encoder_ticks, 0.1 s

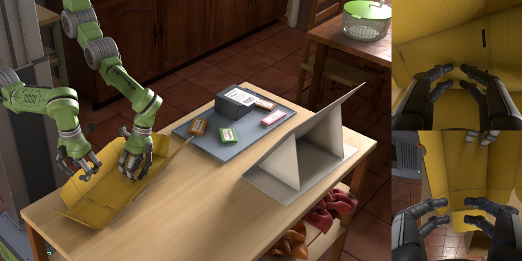R joints -5 -12 70 51 52 -132 42, 521 -140 111, 6 7 -100, 97 22 7, 26, tips 18 -22 129, 18 20 129, -18 20 128, -18 -21 129. L joints -12 2 58 30 49 -105 -44, 544 33 21, 0 -28 -96, -4 96 -28, 12, tips 18 14 146, 18 -14 146, -18 -14 147, -18 13 146. Torso joints 757. Base. Camera 1497 -717 1068, -55 60 -59, 73 69 3
1987,1911,2842,2625,2643,542,2531,26,18,-22,129,18,20,129,-18,20,128,-18,-21,129,1917,2066,2707,2390,2604,859,1546,12,18,14,146,18,-14,146,-18,-14,147,-18,13,146,757,0,0,2048

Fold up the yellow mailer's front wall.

2052,1996,2811,2552,2675,527,2483,29,18,-22,130,18,23,130,-18,23,130,-18,-22,130,1917,2064,2699,2390,2601,867,1540,22,19,24,150,18,-14,147,-18,-15,147,-18,17,147,756,0,0,2048
